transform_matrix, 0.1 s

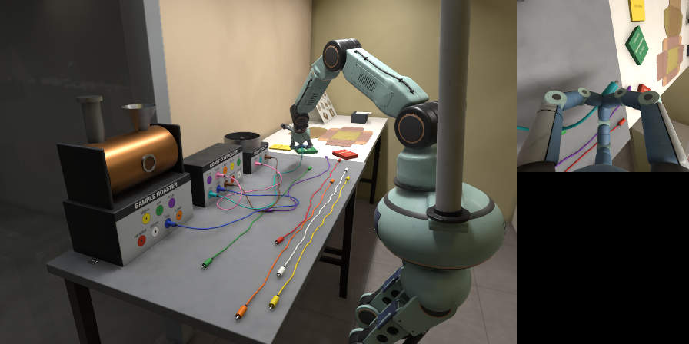R 492 -501 89, 16 -65 -75, -67 -62 40, 1, tips 0 -9 132, 6 3 130, -7 6 133. Base. Camera 4 1033 534, 40 -85 -34, -91 -42 -1
matrix: 0.725 -0.671 0.157 0.492 -0.437 -0.625 -0.647 -0.501 0.532 0.400 -0.746 0.089; gripper: 0.001; thumb: 0.000 -0.009 0.132; index: 0.006 0.003 0.130; middle: -0.007 0.006 0.133
base: 0.000 0.000 0.000

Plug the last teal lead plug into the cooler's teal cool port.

matrix: 0.793 -0.558 0.242 0.497 -0.330 -0.730 -0.599 -0.478 0.511 0.395 -0.763 0.094; gripper: 0.000; thumb: 0.000 -0.002 0.128; index: 0.002 0.001 0.127; middle: 0.001 -0.001 0.126
